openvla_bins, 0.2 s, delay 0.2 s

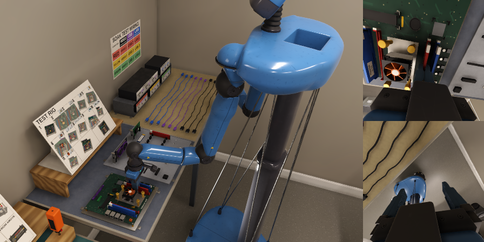R 274 -128 2082, -6 82 57, 77 -33 55, 94. L -217 309 1496, -6 82 58, 33 -53 78, 5. Base. Camera 1178, 5 -82 -58

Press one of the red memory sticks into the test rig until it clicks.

128 128 128 128 128 128 255 128 123 124 128 128 128 0 128 128 128
